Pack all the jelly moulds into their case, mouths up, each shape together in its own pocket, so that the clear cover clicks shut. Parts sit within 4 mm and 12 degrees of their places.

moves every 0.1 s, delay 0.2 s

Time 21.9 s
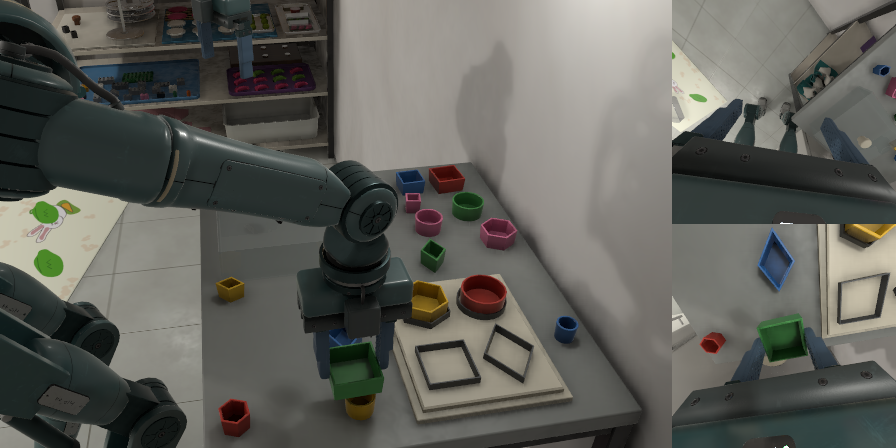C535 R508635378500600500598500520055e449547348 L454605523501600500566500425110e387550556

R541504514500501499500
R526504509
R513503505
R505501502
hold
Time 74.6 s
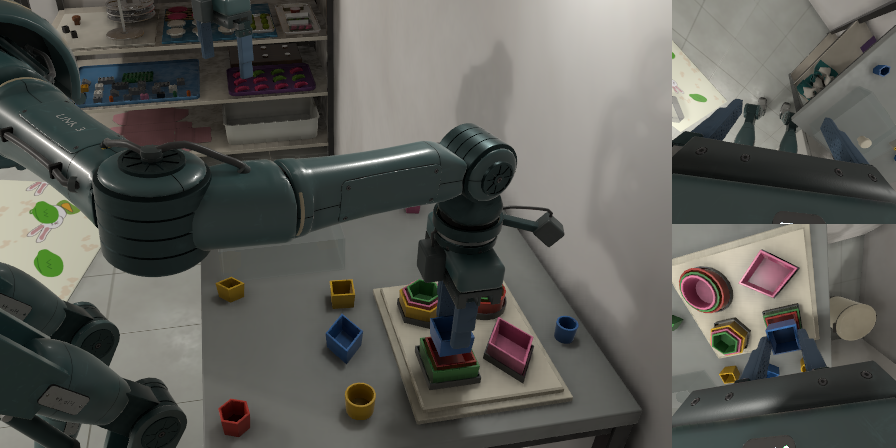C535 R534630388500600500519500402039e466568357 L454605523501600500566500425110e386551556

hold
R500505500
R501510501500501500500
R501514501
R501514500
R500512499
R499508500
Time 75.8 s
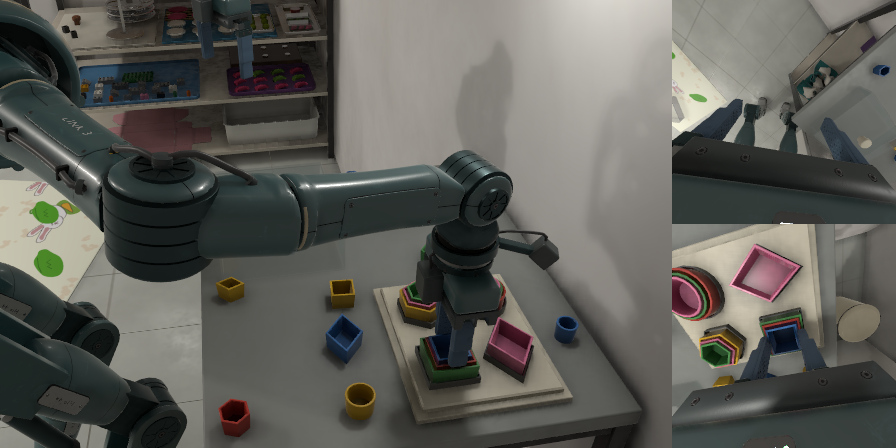C535 R534638388500600500518500402039e467570358 L454605523501600500566500425110e387551556

R500500500500500500510
R500499500500500500507
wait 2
R500499500
R500496500
R497492502500497500500
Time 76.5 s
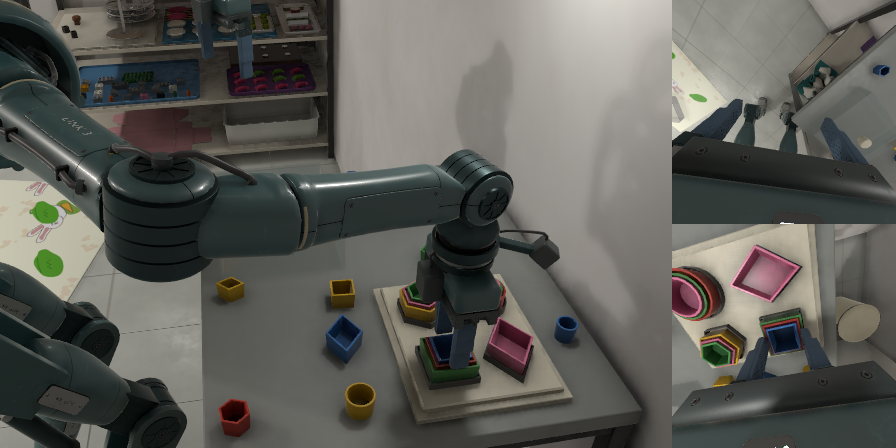C535 R535637388500600500518500402046e467570358 L454605523501600500566500425110e387551556

R491488504500493500500
R484490506500487500500
R475495509500480500500
R469499512500475500500
R465499513500473500500
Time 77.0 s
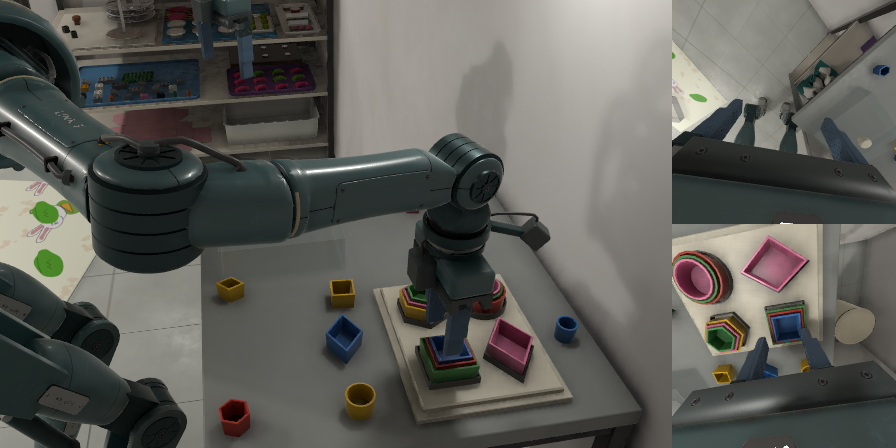C535 R531633390500600500528500404046e465566356 L454605523501600500566500425110e387551556

R464502514501471501500
R464506514501471501500
R466511513500474501500
R472515510500478500500
R480514507500484500500
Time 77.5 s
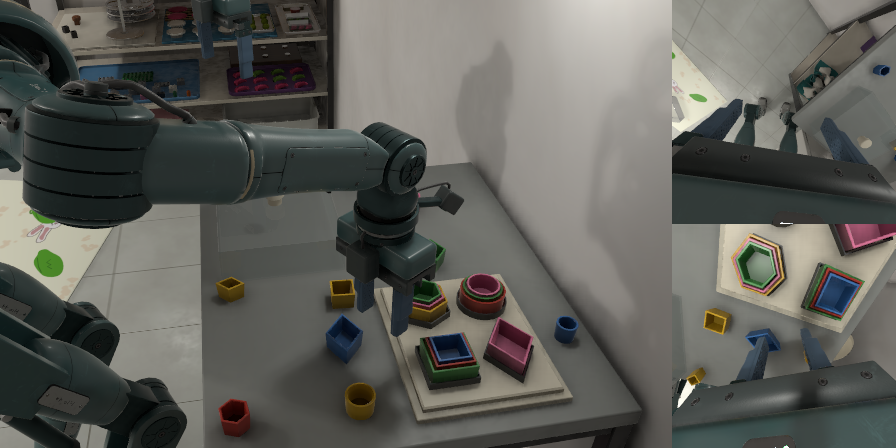C535 R514634396500600500567500426046e458553352 L454605523501600500566500425110e387551556

R489509504500491501500
R495505502500496501500
hold
hold
hold
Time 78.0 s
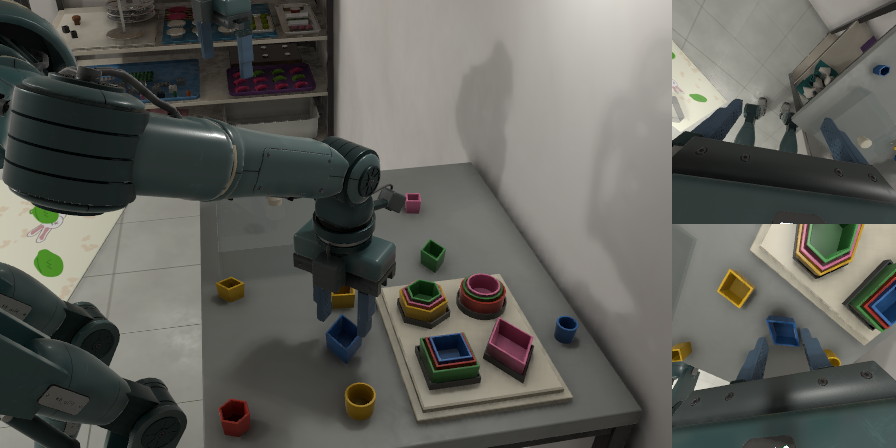C535 R503640400500600500586500450046e457551352 L454605523501600500566500425110e387551556

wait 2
R501504500
R501508500500501500500
R501509500
R500507500500501500496
R500505500
R500503500500500500496
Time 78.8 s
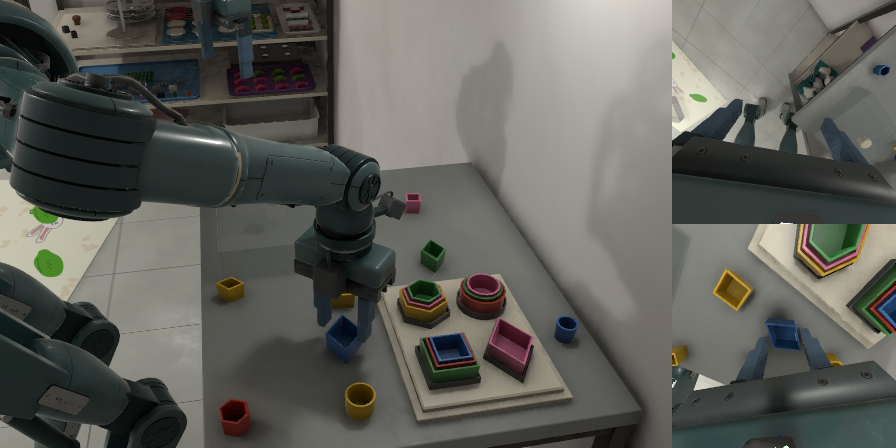C535 R503643400500600500586500449046e458552352 L454605523501600500566500425110e387551556

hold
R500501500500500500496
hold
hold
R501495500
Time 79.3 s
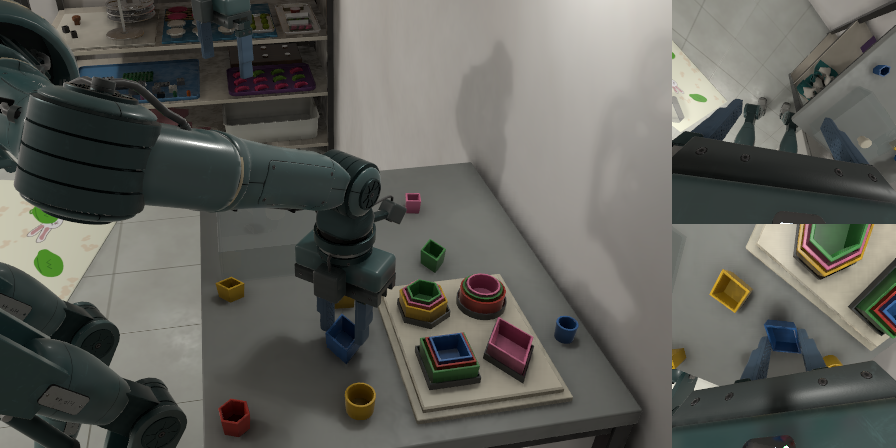C535 R503644400500600500586500449038e458553352 L454605523501600500566500425110e387551556

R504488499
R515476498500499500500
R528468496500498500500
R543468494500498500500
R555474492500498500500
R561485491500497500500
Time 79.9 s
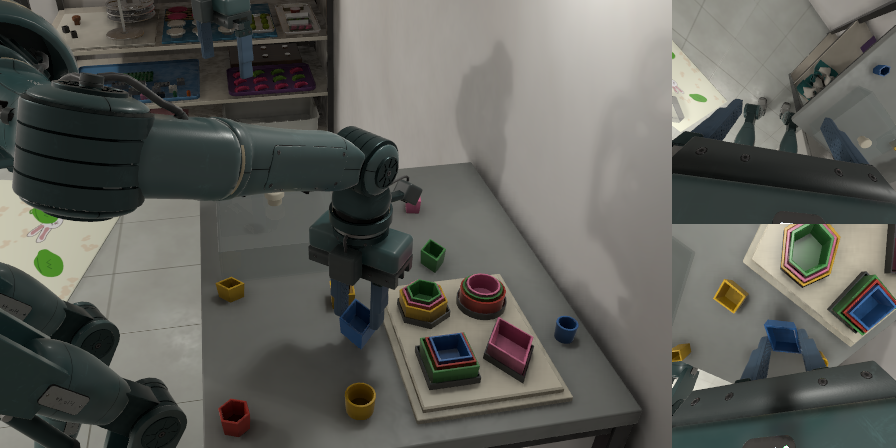C535 R507637399500600500586500450038e458553352 L454605523501600500566500425110e387551556

R561496491500497500500
R558502491499498500500e532551541
R554505493499498500500e532536550
R541507496499497499500
R527510497
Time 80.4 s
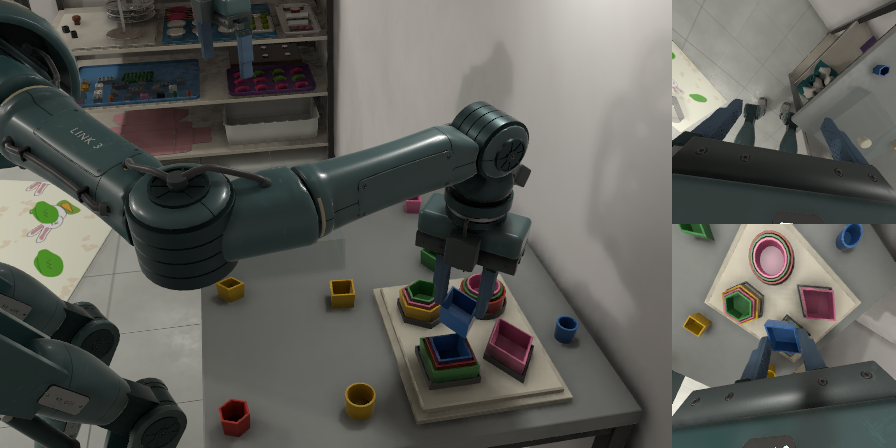C535 R540627394499600502589502455038e472578364 L454605523501600500566500425110e387550556

R515507497
R506505499
hold
hold
hold
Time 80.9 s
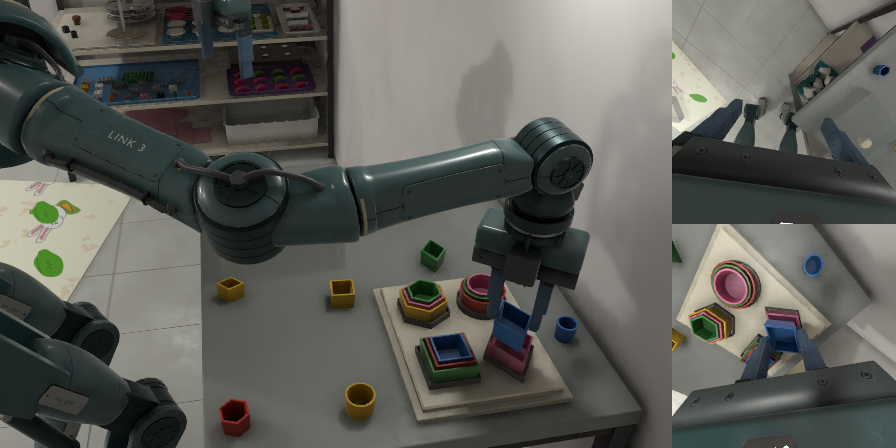C535 R554631393500600501590501457038e480583379 L454605523501600500566500425110e387550556

R501500500
hold
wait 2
R501502500500499500500
R502505499
R502509499
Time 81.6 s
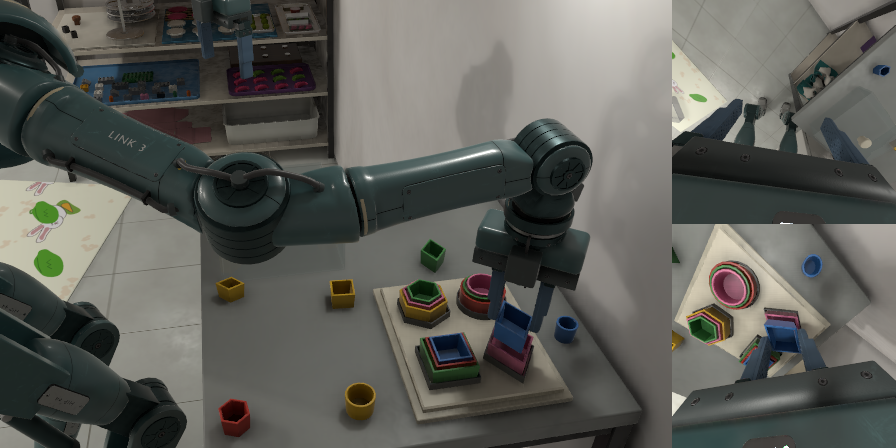C535 R554631393500600501590500457038e480583379 L454605523501600500566500425110e387551556

R501511500
R500512500
R499511500
R500509500
R500506500
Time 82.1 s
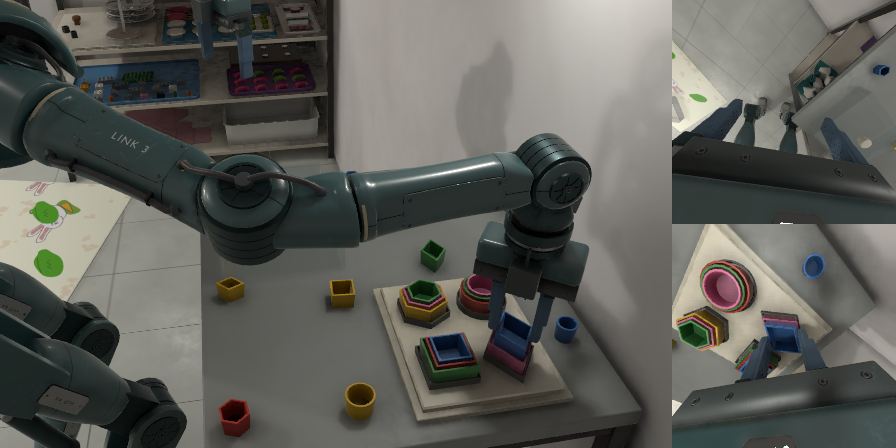C535 R555636393500600501591500458038e480584380 L454605523501600500566500425110e387551556

hold
hold
hold
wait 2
R500501500500500501510
R500501500500500501507
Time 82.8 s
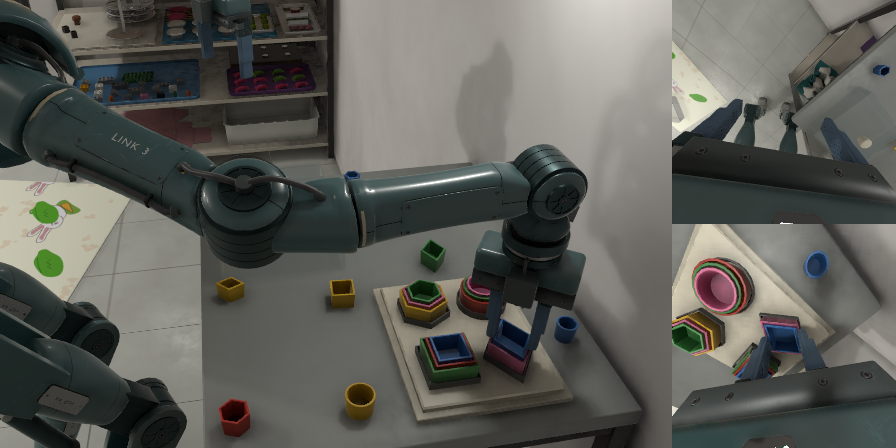C535 R555638393501600500591500458038e480585380 L454605523501600500566500425110e387551556

R500500500500500500500
hold
R500498500
R500495500
R495490498500502500500
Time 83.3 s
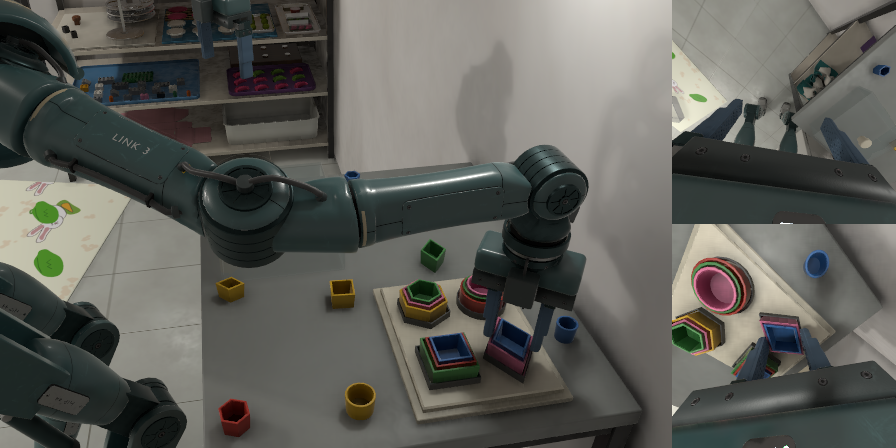C535 R555638393500600500591500458045e480585381 L454605523501600500566500425110e387551556

R488486495500504500500
R477488489500508499497
R464493484500513499500
R453496481500516499500
R448497482501517500500
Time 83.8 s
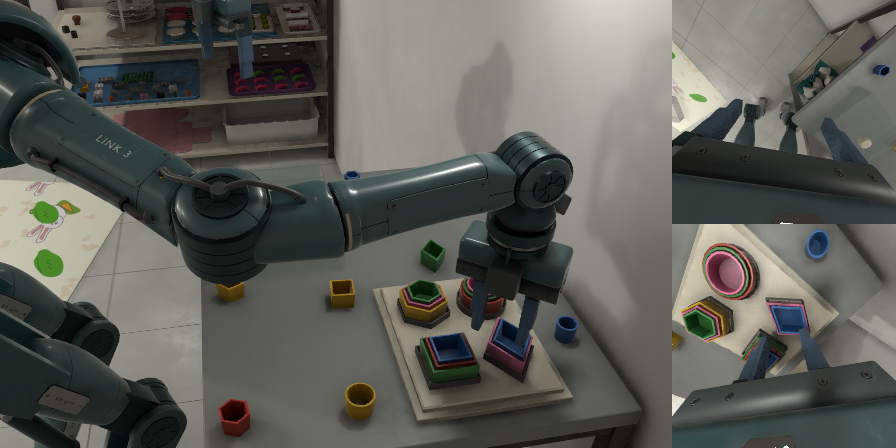C535 R547633390501600500586499450042e476583372 L454605523501600500566500425110e387551556

R445500483501517501500e467423473
R445505482501518501500e468435485
R448511481501518500500
R456515483501515500500
R468514488500510501500
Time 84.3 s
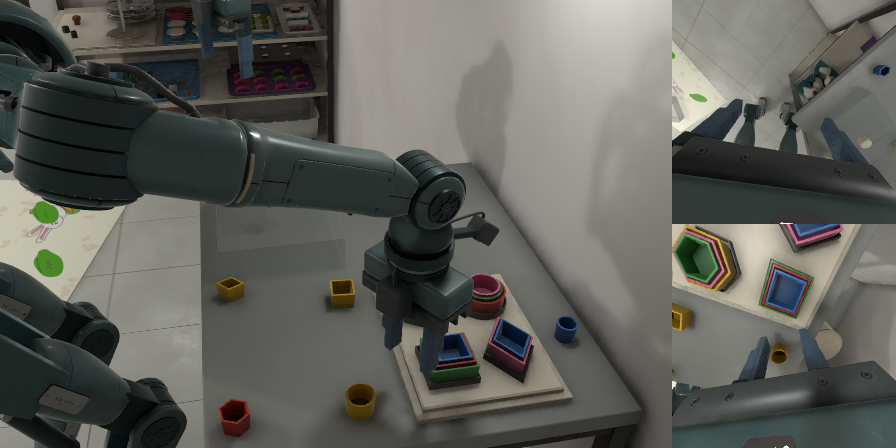C535 R519635380501600500566499425042e458551353 L454605523501600500566500425110e387550556

R482510493500506501500
R493505497
R498502499
hold
R500500500
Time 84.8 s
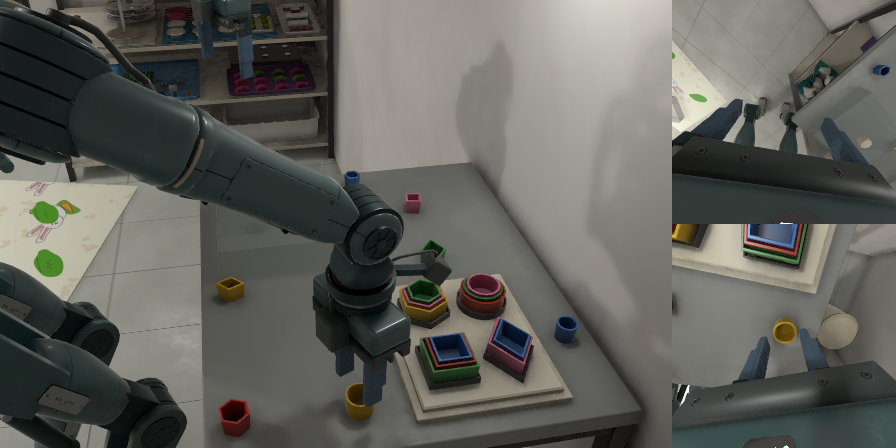C535 R507640375500600500555500416042e452541351 L454605523501600500566500425110e387551556

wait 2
R502504500
R503509500
R502510500
R500508499500500500496
hold
R500502500500500500496
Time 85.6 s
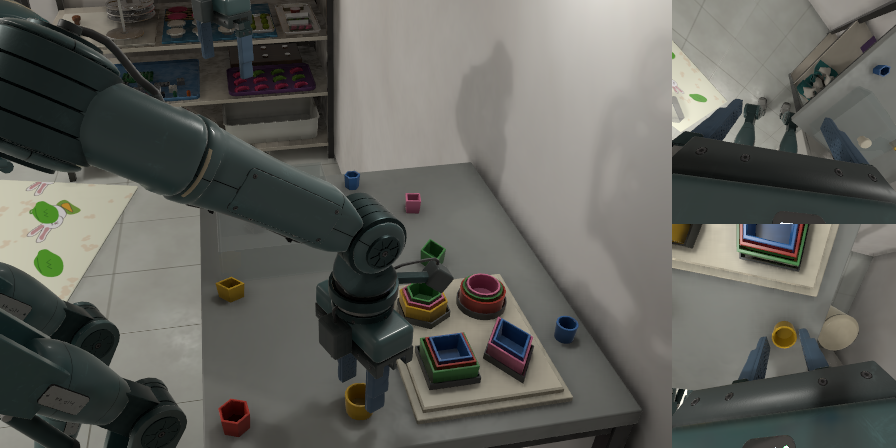C535 R507642375500600500555500417042e453542352 L454605523501600500566500425110e387551556

hold
R500501500500500500496
hold
hold
R501495501
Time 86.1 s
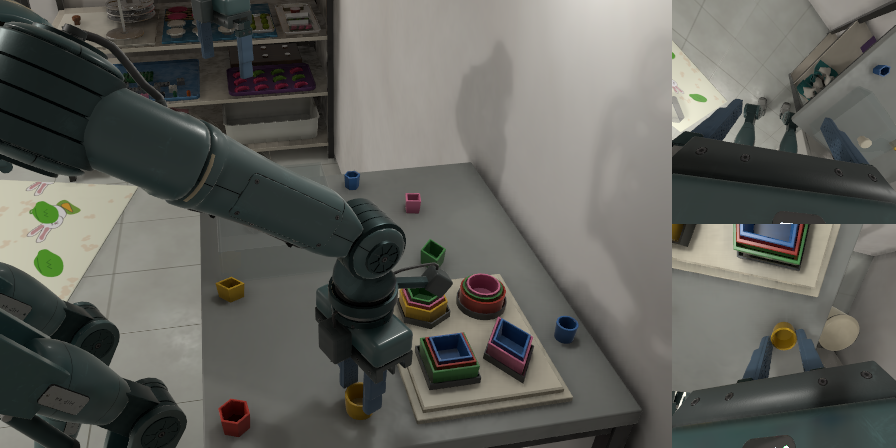C535 R507644375500600500555500416034e454543352 L454605523501600500566500425110e387550556

R504488503
R511476511
R520469520500501500500
R532469530
R540474537
R539485537
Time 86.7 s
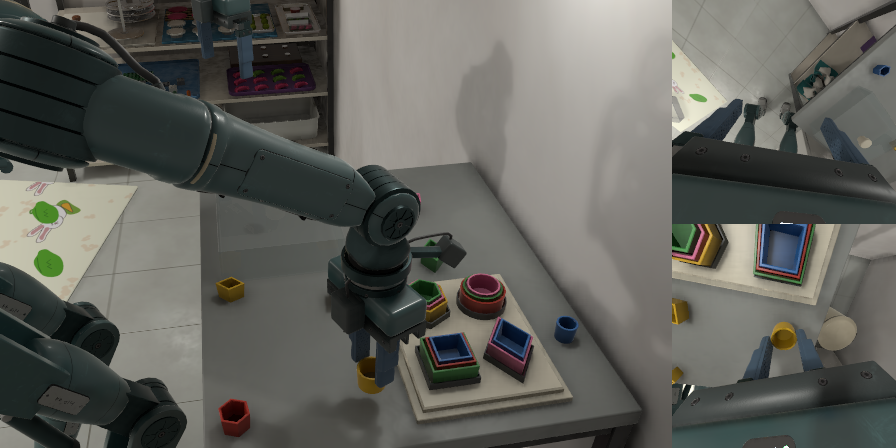C535 R512635380500600500555500416034e454543352 L454605523501600500566500425110e387551556

R535496534
R535501532500501500500e529584527
R537503534500502500500e530576544
R538502539
R534503537
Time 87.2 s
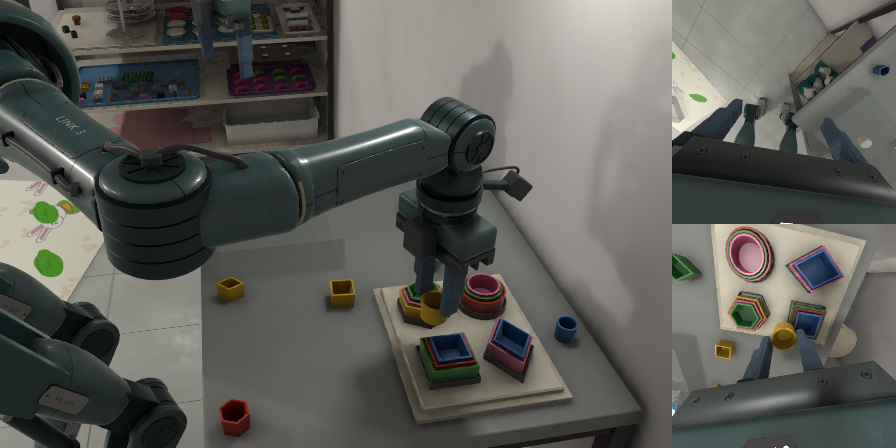C535 R530627397500600500555500417034e468574359 L454605523501600500566500425110e387551556

R530503532499499499500
R520503521
R511502511
hold
R502500501
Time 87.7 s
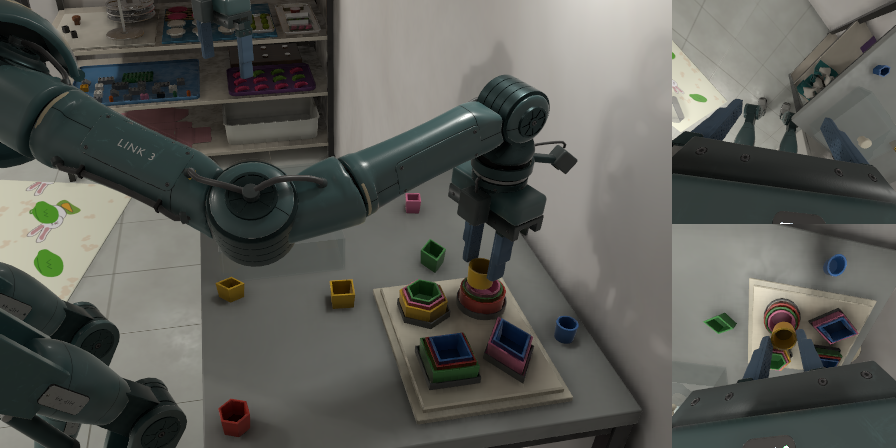C535 R549629415499600500554501416034e482588385 L454605523501600500566500425110e387550556

R501500500
hold
hold
R501505500
R501511500
R500515500
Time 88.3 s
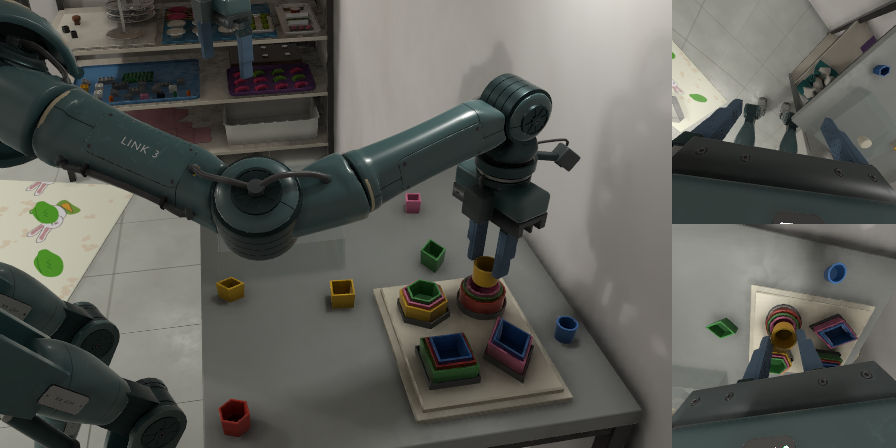C535 R550629416500600500555500416034e482588387 L454605523501600500566500425110e387550556

R500515500
R500512500
R500508500
R500504500
hold
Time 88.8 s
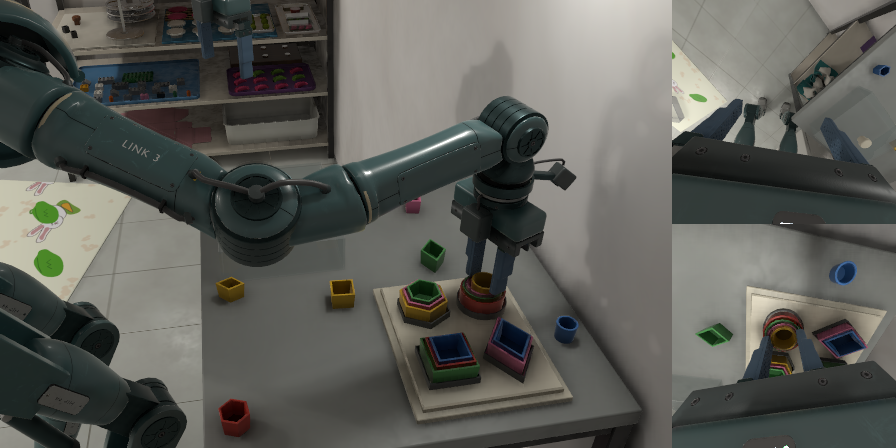C535 R550635416500600500555500416034e481590387 L454605523501600500566500425110e387550556

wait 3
R500501500500500500510
R500501500500500500507
hold
hold
R500498500
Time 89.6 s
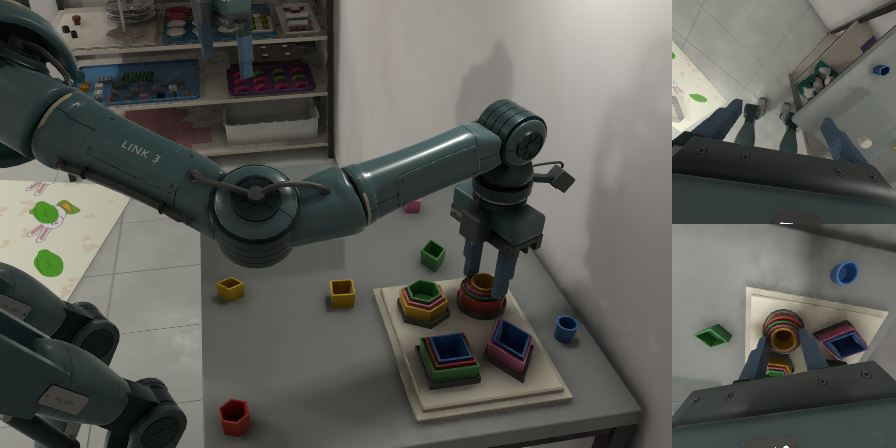C535 R550636416501600500555500416041e481591387 L454605523501600500566500425110e387551556

R500495500
R495491501500502500500
R486489502500504500500
R473490503500508500500
R459495504500513500500
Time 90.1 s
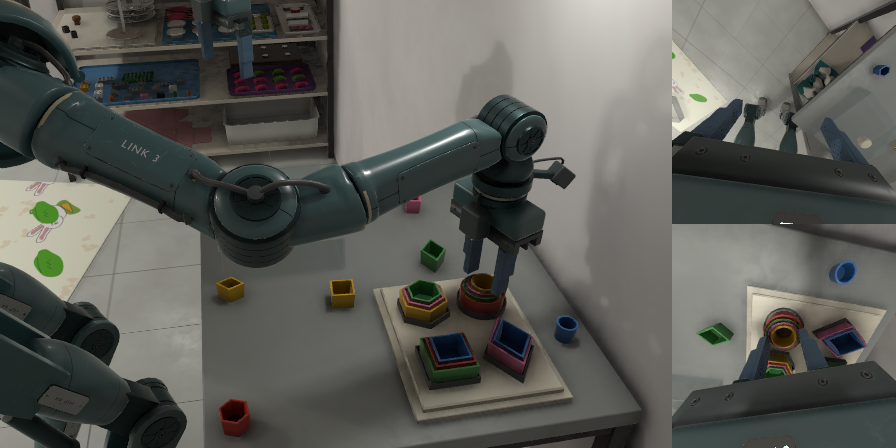C535 R549634416500600500554500416041e481590386 L454605523501600500566500425110e387550556

R447498505500517500500
R441499507501518500500
R440502507501518500500
R443507507501518500500
R451513507501515501500
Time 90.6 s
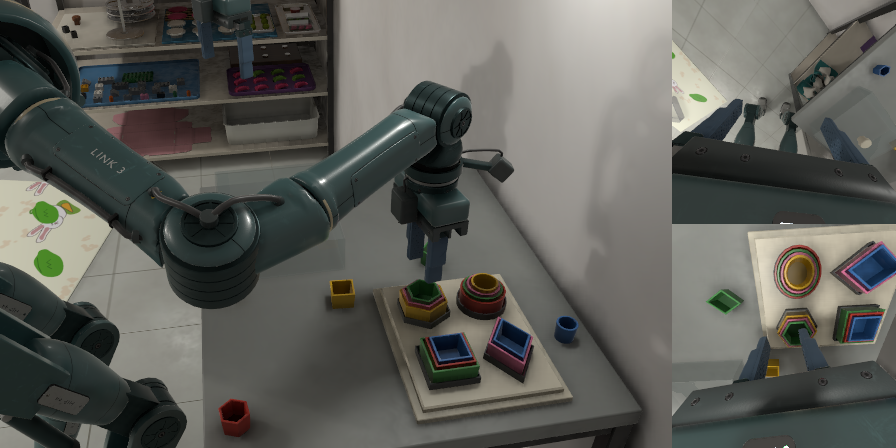C535 R529632418501600500535499406041e472586367 L454605523501600500566500425110e387551556

R464517505501510501500
R478516503500506501500
R491510501500503501500
R498505501
hold
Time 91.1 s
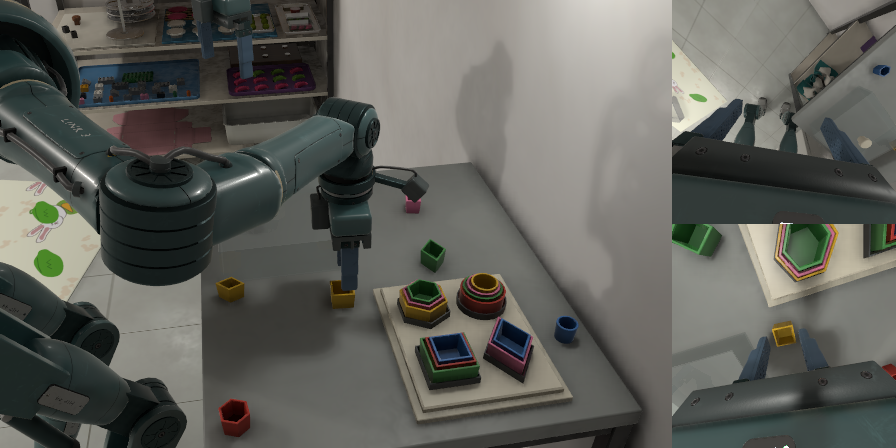C535 R503639421501600500510500400041e466571357 L454605523501600500566500425110e387551556

hold
R500500500
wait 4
R499500499
hold
R500500500
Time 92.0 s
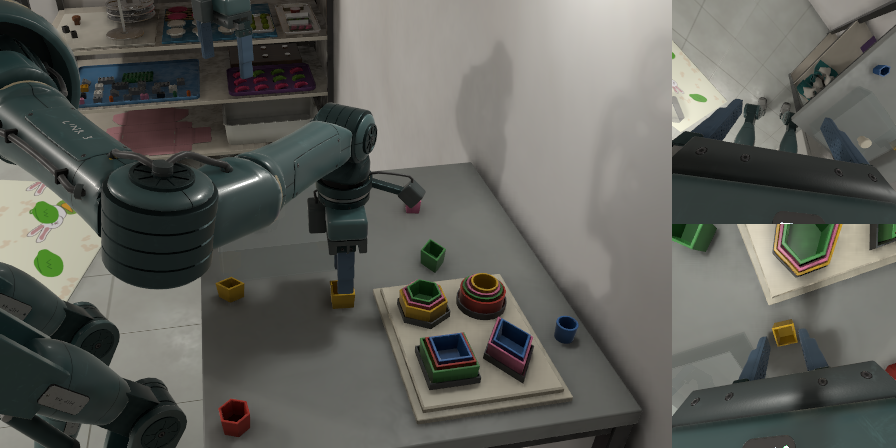C535 R503640421500600500509500400041e466572357 L454605523501600500566500425110e387550556

hold
hold
R499504500
R499508499
R499509499
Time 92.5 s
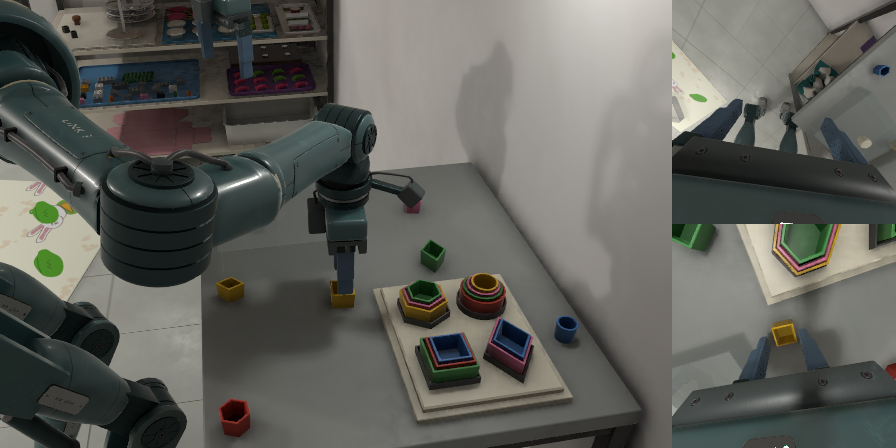C535 R503640421500600500509500400041e466571357 L454605523501600500566500425110e387550556

R500508500500500500496
R500505500
R500503500
R500501500500500499496
hold
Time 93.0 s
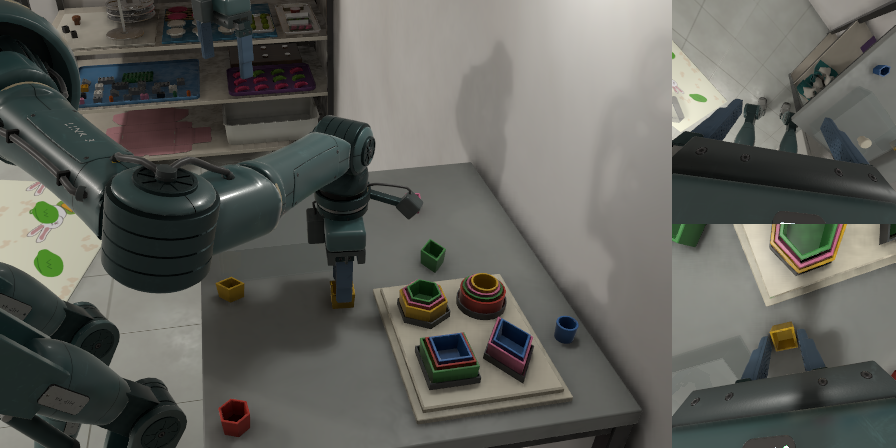C535 R502644421500600500509500400037e466573357 L454605523501600500566500425110e387550556

R500500500500500500496
hold
R500500500500500500496
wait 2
R502494497
R506487494
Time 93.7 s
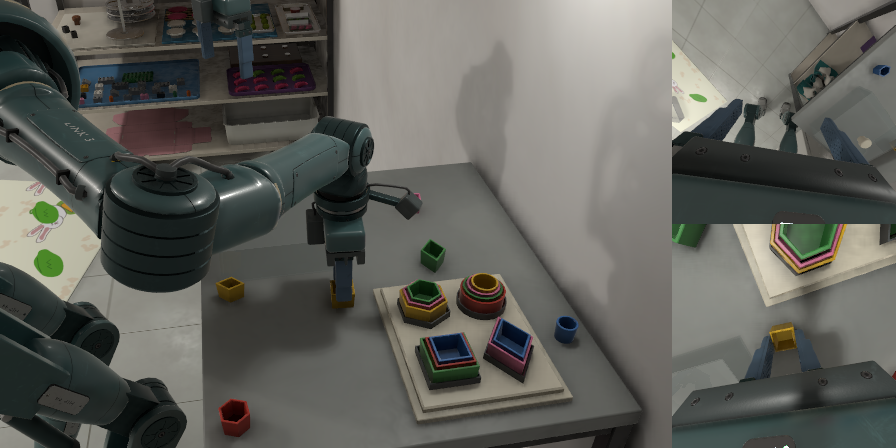C535 R502644421500600500509500400031e466573357 L454605523501600500566500425110e387550556

R515476485500499500500
R524469475500498500500e494468495
R533468465500497500500e493471496
R539474459500496501500e495481498
R541486456499496501500e499496500
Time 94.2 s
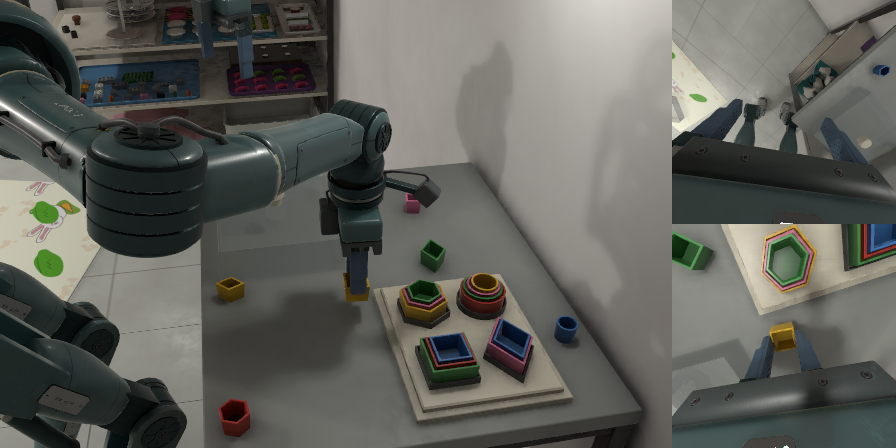C535 R508635415500600500510500401031e465562356 L454605523501600500566500425110e387550556

R541496458499497500500
R536502463500497500500
R528505469
R517505480
R509504490499499499500
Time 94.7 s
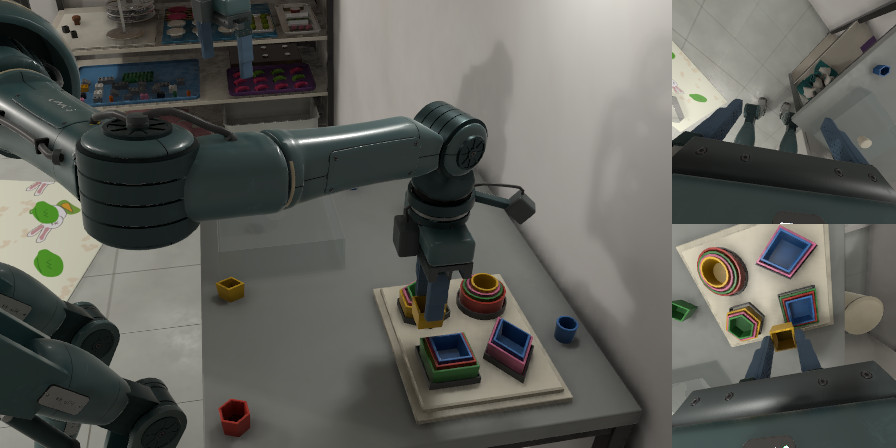C535 R530628393500600501517501401031e465563356 L454605523501600500566500425110e386551556

hold
R501501500
hold
hold
hold
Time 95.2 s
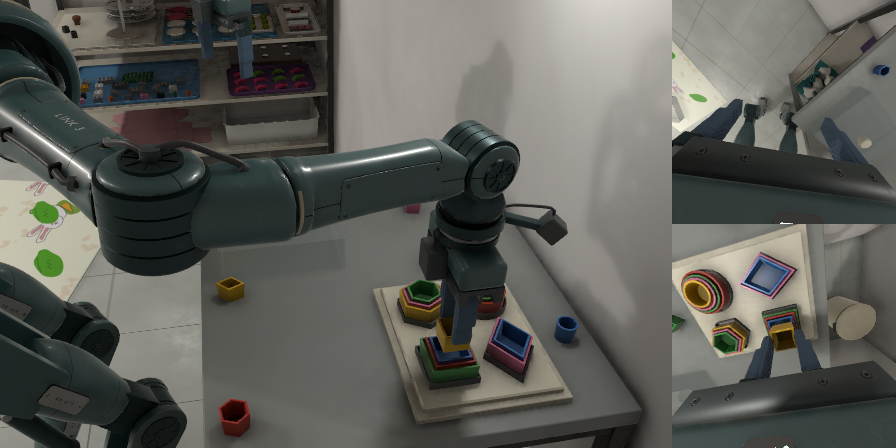C535 R535629388501600500518500402031e466568357 L454605523501600500566500425110e386551556

R499503501
R499506502
R499509502
R500511501
R500512500
R500511500
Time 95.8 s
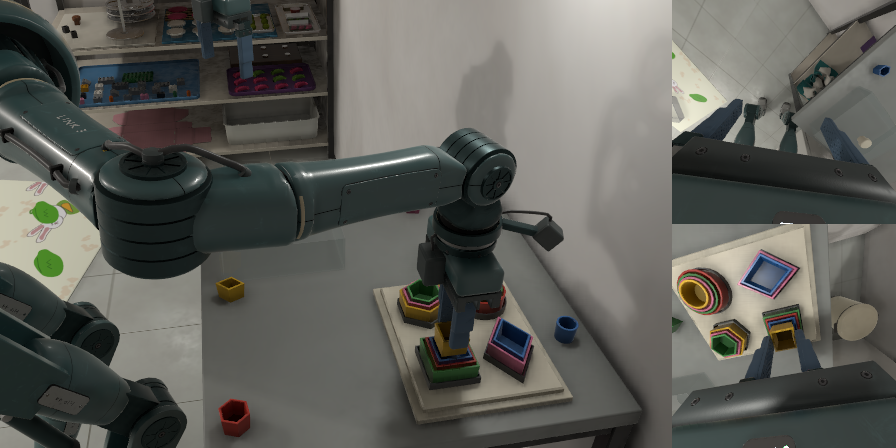C535 R534632388501600500518500402031e466569357 L454605523501600500566500425110e387551556

R500508500
R500506500
hold
hold
hold
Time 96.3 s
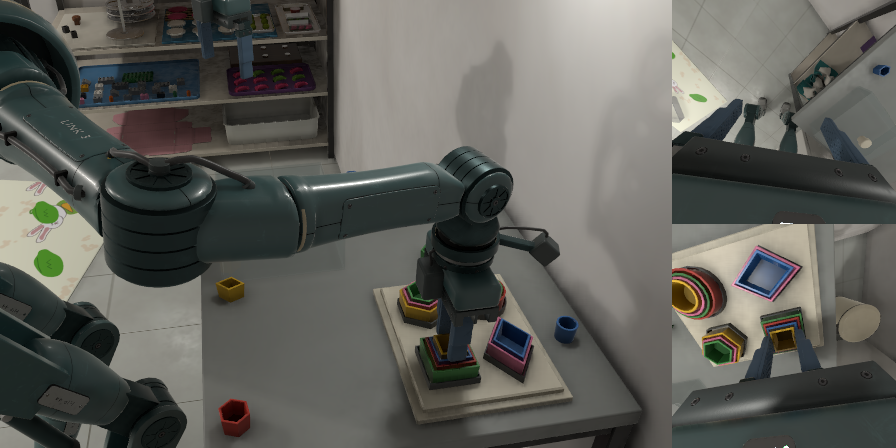C535 R535637388500600500518500402031e467571358 L454605523501600500566500425110e387551556

hold
hold
R500500500500499500510
R500500500500499500507
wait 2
R500498500
R499495500
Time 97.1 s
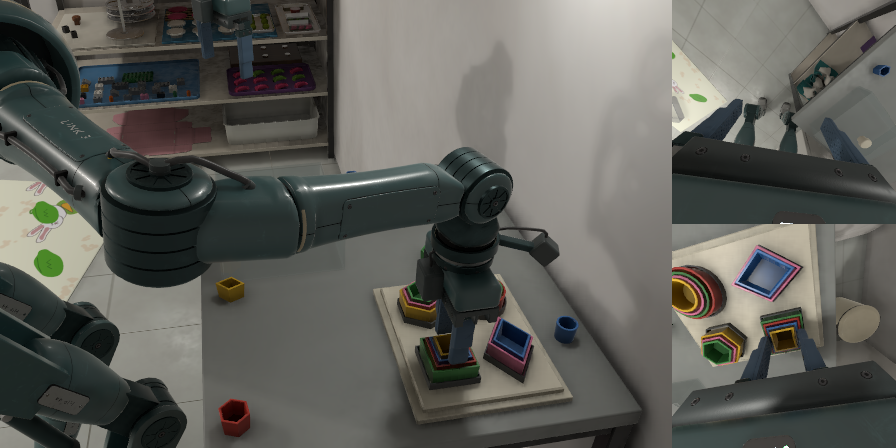C535 R535637388501600500519500402038e467571358 L454605523501600500566500425110e387551556

R495491498500499500500
R488488496500496500500
R476489494500491500503
R461494490500487500500
R450498485500485500500
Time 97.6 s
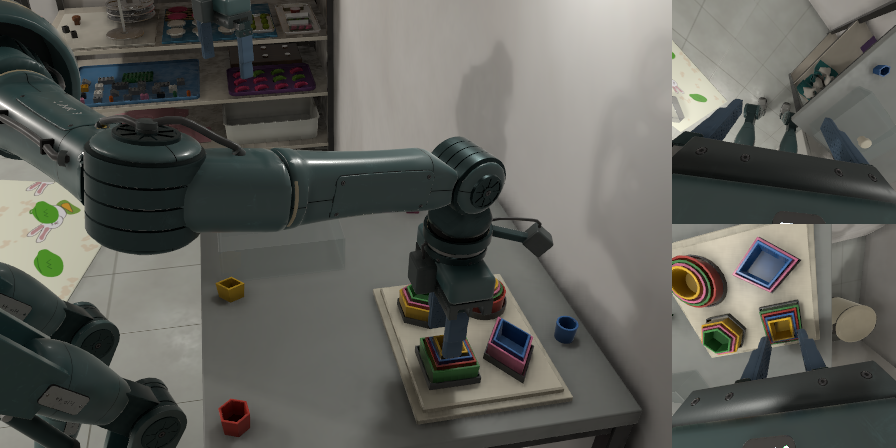C535 R531633387501600500523500403038e465563356 L454605523501600500566500425110e387551556

R444499483500483501500
R443500483500482501503
R442500483500482501500e463470493
R442503482500482501500
R443508482500482501500
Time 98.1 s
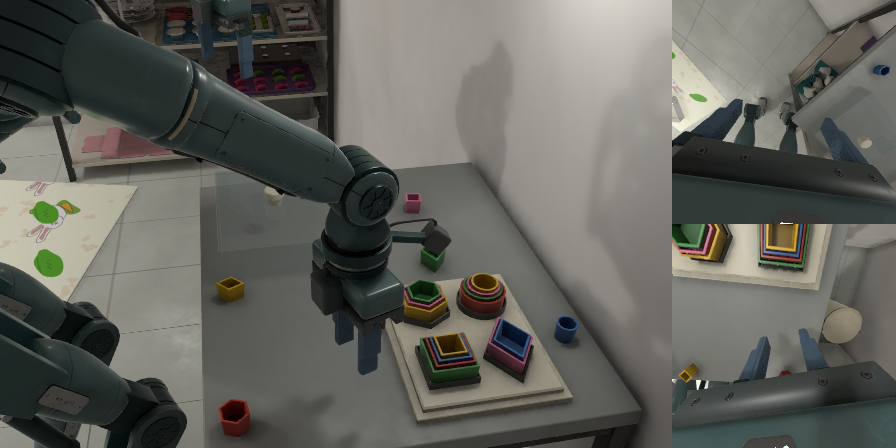C535 R506632380501600500547499412041e451533355 L454605523500600500566500425110e387551556

R448513484500484501500
R456516487500487501500
R467515491500490501500
R481510495500494501500
R492505498
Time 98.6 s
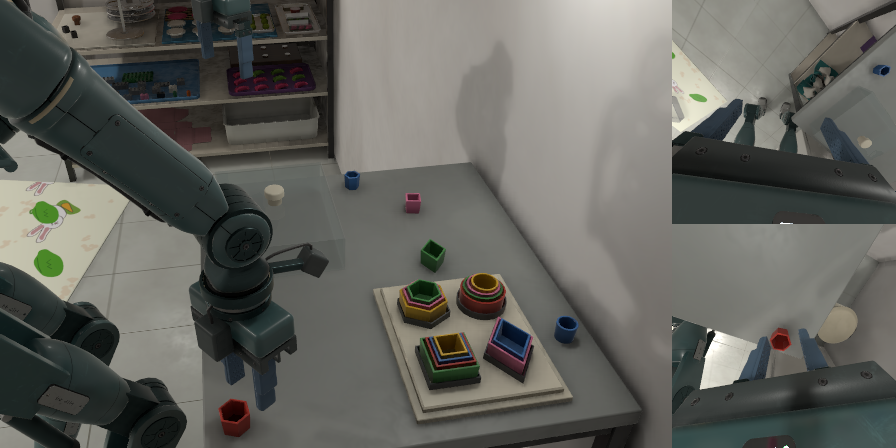C535 R475638371500600500572500430041e435523353 L454605523501600500566500425110e387551556

hold
hold
hold
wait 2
R501505499500501500500
R501509499
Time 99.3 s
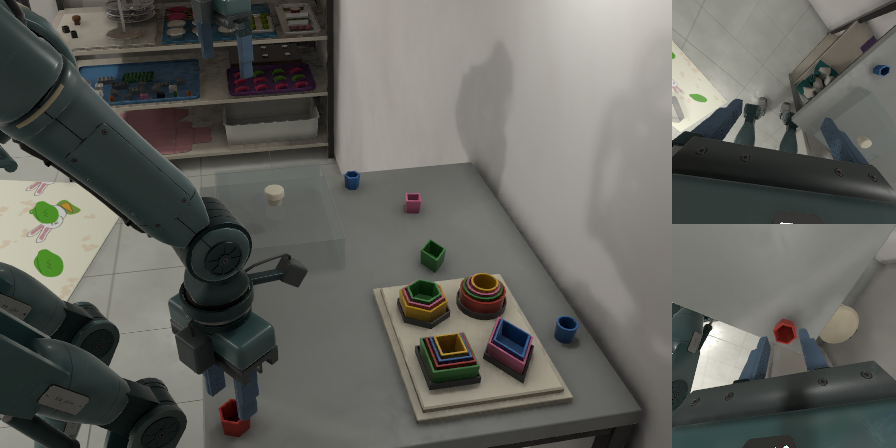C535 R472640370500600500574500433041e434523353 L454605523501600500566500425110e387550556

R501510499500501500500
R500507500500501500496
R500505500500500500500
R500503500
R500501500500500500496
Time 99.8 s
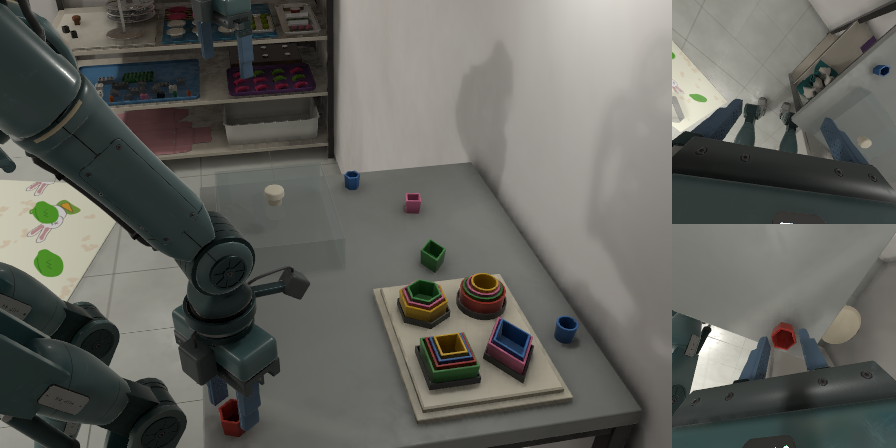C535 R472643370500600500573500432041e437525353 L454605523501600500566500425110e387550556

hold
R500500500500500500496
hold
R500500500
hold
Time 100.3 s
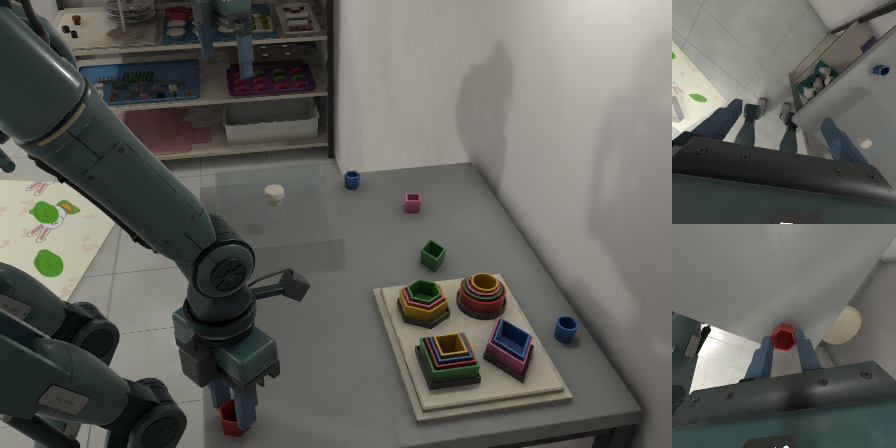C535 R472644370500600500573500432031e438525353 L454605523501600500566500425110e387550556

R500500500500500500496
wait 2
R502494502
R507487505
R517476513500501500500
R528469521500502500500
R538469528500503500500
R545475534500503499500
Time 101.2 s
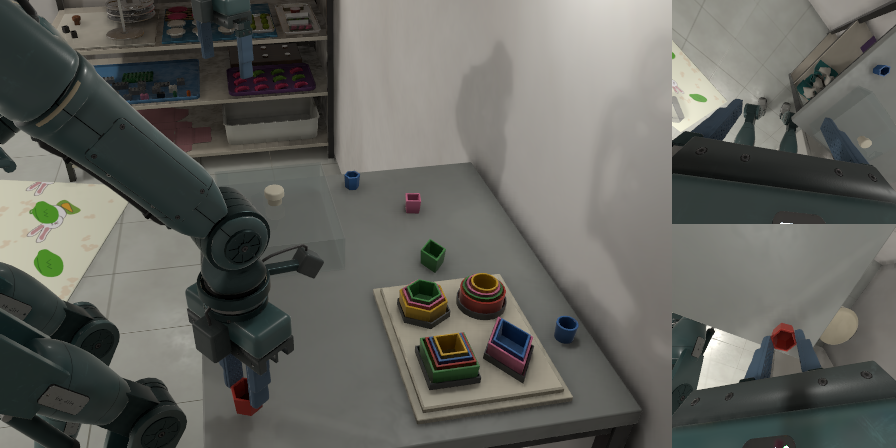C535 R476639372500600500573500432031e436524353 L454605523501600500566500425110e387550556

R548486537500503499500
R548496537500503500500
R549500537501503500500e540538503
R546501535501503499500
R538500528500503499500
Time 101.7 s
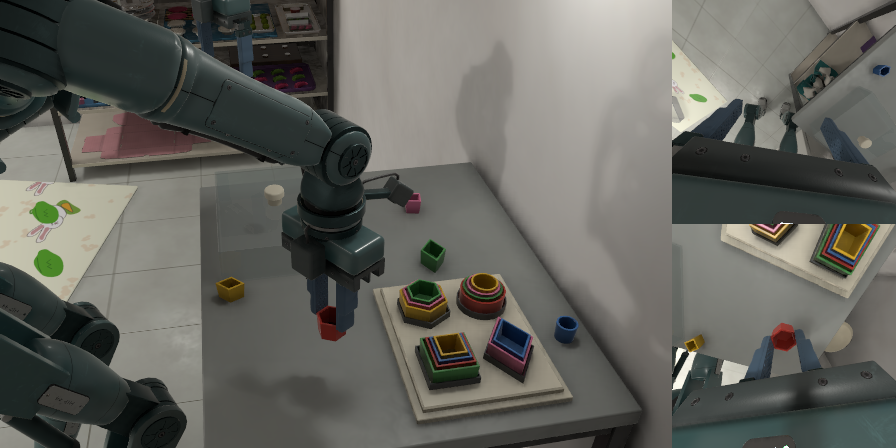C535 R499628390499600499570500428031e449531355 L454605523501600500566500425110e387550556

R528500521500502499500
R524501518500502499500e518542502
R522501516e514564499
R520502513500502500500e512586505
R518503512500502500500e510581515
